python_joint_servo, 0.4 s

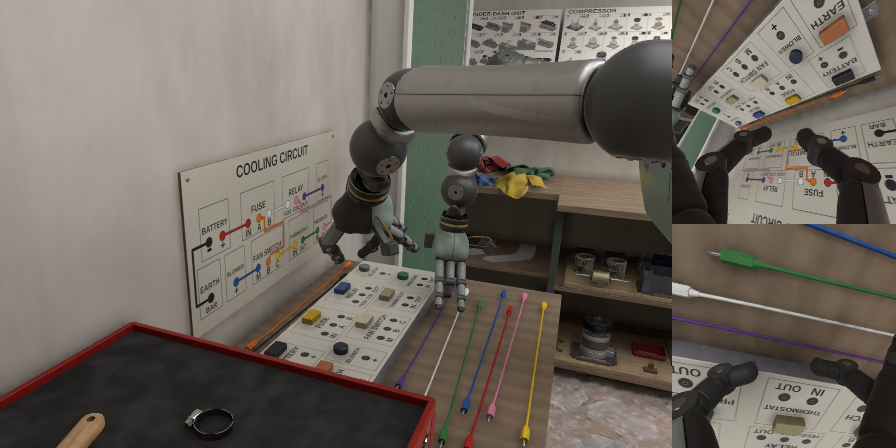R joints 107 22 -128 110 -51 0 71, 484 -96 48, 7 6 -100, -24 97 4, 46, tips 0 -33 129, 23 101 130, 0 31 131, -23 101 130. L joints 113 58 -112 102 -52 19 2, 607 222 238, 28 -47 -83, 78 62 -9, 24, tips 0 22 145, 23 -102 129, 0 -20 146, -23 -101 131. Torso joints 725. Base. Camera 381 1023 544, 29 -91 -29, -95 -30 1
right.servo_j([1.863, 0.379, -2.236, 1.926, -0.896, 0.005, 1.243])
right.gripper.move(0.046)
right.move_thumb(0.000, -0.033, 0.129)
right.move_index(0.023, 0.101, 0.130)
right.move_middle(0.000, 0.031, 0.131)
right.move_ring(-0.023, 0.101, 0.130)
left.servo_j([1.978, 1.012, -1.949, 1.786, -0.906, 0.326, 0.029])
left.gripper.move(0.024)
left.move_thumb(0.000, 0.022, 0.145)
left.move_index(0.023, -0.102, 0.129)
left.move_middle(0.000, -0.020, 0.146)
left.move_ring(-0.023, -0.101, 0.131)
torso.move(0.725)
base.move(0.000, 0.000, 0.000)

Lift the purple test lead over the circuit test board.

right.servo_j([1.713, 0.406, -2.166, 1.858, -0.946, -0.082, 1.166])
right.move_thumb(0.000, -0.033, 0.130)
right.move_index(0.023, 0.103, 0.129)
right.move_ring(-0.023, 0.103, 0.129)
left.servo_j([1.981, 1.012, -1.948, 1.786, -0.908, 0.328, 0.030])
left.move_thumb(0.000, 0.023, 0.145)
left.move_index(0.023, -0.103, 0.129)
left.move_middle(0.000, -0.020, 0.147)
left.move_ring(-0.023, -0.103, 0.129)
torso.move(0.723)
